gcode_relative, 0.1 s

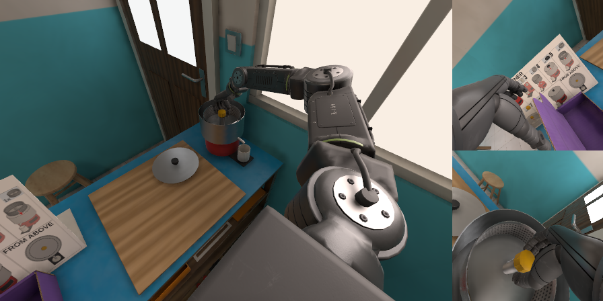R 565 -526 201, -3 -1 -100, 99 14 -3, 39, tips 13 14 104, 18 66 105, 4 66 105, -11 66 102, -23 68 92. L 450 345 364, 0 0 -100, -100 0 0, 81, tips 13 10 103, 18 -89 104, 3 -90 105, -11 -90 102, -24 -88 86. Base. Head -47 47. Camera 107 -59 663, 46 -50 -73, -73 -68 0

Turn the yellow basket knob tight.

T1 G91 G1 X-0.2 Y0.1 Z0.5 A0.3 B0.0 C8.4 S39.2
